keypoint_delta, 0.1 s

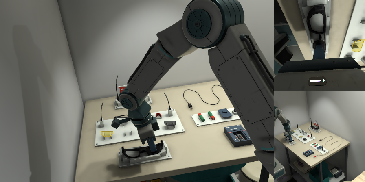R -9 586 676, 20 98 4, -12 -1 99, 0. Camera 621, -5 46 88, 99 11 0

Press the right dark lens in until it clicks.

R503518502500500497500500497
